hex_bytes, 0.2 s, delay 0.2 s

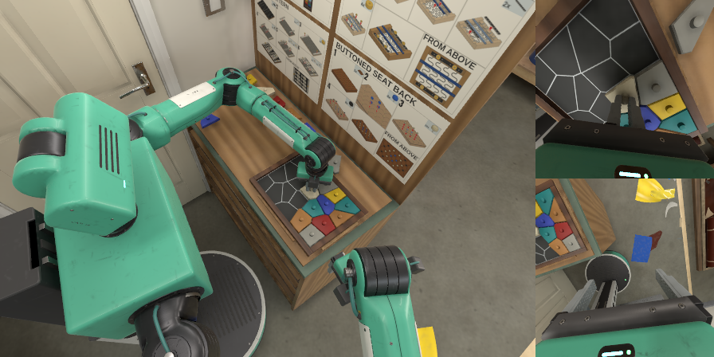R 155 668 111, 0 100 0, 44 0 -90, 110. L 132 911 504, -1 100 0, 98 1 -18, 13. Base. Camera 965, -2 86 51, 100 2 0

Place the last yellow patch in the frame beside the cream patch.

8008008008008008000007FA8027EF8057F880AC1F800800800
